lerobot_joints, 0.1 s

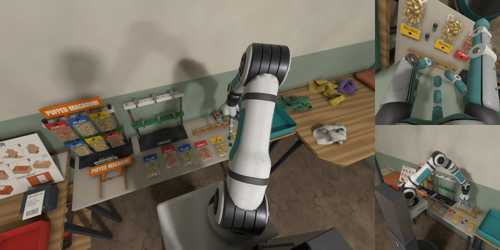R joints 30 42 100 2 35 -91, 543 -274 221, 4 0 -100, 51 86 2, 35, tips 0 -26 146, 100 -33 140, 14 20 146, -14 20 146, -52 -17 158. Torso joints 788. Base. Camera 13 160 1007, 57 -20 -79, -33 -94 0
{"j1.pos": 30.1, "j2.pos": 42.4, "j3.pos": 100.0, "j4.pos": 2.0, "j5.pos": 35.3, "j6.pos": -90.9, "grip.pos": 22, "thumb_x.pos": 0.0, "thumb_y.pos": -26.4, "thumb_z.pos": 146.3, "index_x.pos": 100.0, "index_y.pos": -32.6, "index_z.pos": 139.9, "middle_x.pos": 14.1, "middle_y.pos": 20.1, "middle_z.pos": 146.0, "ring_x.pos": -14.3, "ring_y.pos": 20.3, "ring_z.pos": 146.3, "little_x.pos": -52.3, "little_y.pos": -17.3, "little_z.pos": 157.5, "t1.pos": 788.3, "forward.pos": 0.0, "left.pos": 0.0, "turn_left.pos": 0.0}

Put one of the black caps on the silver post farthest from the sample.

{"j1.pos": 33.0, "j2.pos": 48.3, "j3.pos": 97.3, "j4.pos": 0.9, "j5.pos": 32.6, "j6.pos": -88.9, "grip.pos": 22, "thumb_x.pos": 0.0, "thumb_y.pos": -26.4, "thumb_z.pos": 146.4, "index_x.pos": 99.9, "index_y.pos": -32.5, "index_z.pos": 140.3, "middle_x.pos": 14.3, "middle_y.pos": 20.7, "middle_z.pos": 146.1, "ring_x.pos": -15.2, "ring_y.pos": 21.0, "ring_z.pos": 146.3, "little_x.pos": -57.5, "little_y.pos": -18.9, "little_z.pos": 156.3, "t1.pos": 788.3, "forward.pos": -0.1, "left.pos": 0.1, "turn_left.pos": 0.0}
